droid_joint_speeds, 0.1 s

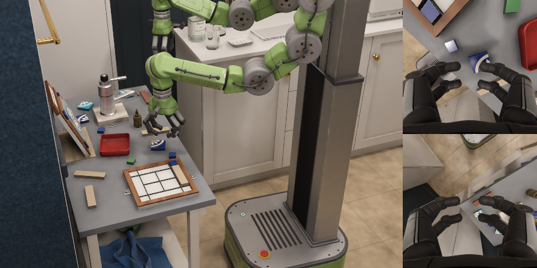R joints 20 -31 83 62 118 150 36, 421 -323 174, 0 0 -100, 47 88 0, 30, tips 18 -23 130, 18 23 131, -18 23 131, -18 -23 131. L joints -18 6 31 66 133 130 -65, 511 61 58, 0 1 -100, 81 -59 -1, 30, tips 18 23 130, 18 -23 131, -18 -23 130, -18 23 130. Torso joints 770. Base. Camera 812 1578 1049, -23 -81 -54, -96 28 -1

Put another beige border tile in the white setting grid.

[0.00, 0.00, 0.00, 0.00, 0.00, 0.00, 0.00, 0.77, 0.000, 0.000, 0.000, 0.000, 0.000, 0.000, 0.000, 0.000, 0.000, 0.000, 0.000, 0.000, -0.43, 0.28, -0.08, -0.38, 0.16, -0.32, -1.07, 0.76, 0.000, 0.000, 0.000, 0.000, 0.000, 0.000, 0.000, 0.000, 0.000, 0.000, 0.000, 0.000, 0.000, 0.000, 0.000, 0.00]
